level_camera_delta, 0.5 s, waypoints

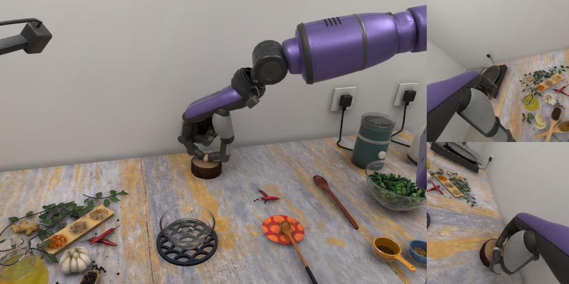R -8 512 844, 0 100 0, -92 0 38, 0, tips 29 63 195, 31 99 197, 11 76 128, -17 70 114, -37 68 102. L -349 310 307, 0 100 0, 86 0 -51, 168, tips 26 19 216, 37 -182 218, 7 -183 219, -22 -184 213, -49 -181 180. Camera 1401, 1 47 88, 100 -2 0

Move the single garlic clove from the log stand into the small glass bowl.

R501487500500500500500t501503499i500499500m500500489r500501490l500502491 L500500500
